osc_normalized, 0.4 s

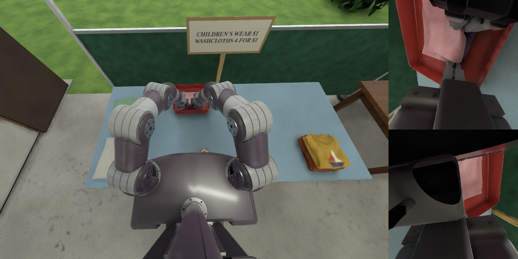R 582 -32 46, 48 13 -87, 88 0 48, 9. L 583 62 46, 48 -2 -88, -88 1 -48, 7. Base. Camera 2 -2 843, 42 -1 -91, -3 -100 0

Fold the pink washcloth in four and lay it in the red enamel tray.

[0.010, 0.001, -0.005, 0.000, 0.000, 0.000, 0.90, 0.012, -0.001, -0.004, 0.000, 0.000, 0.000, 0.88, 0.000, 0.000, 0.000]
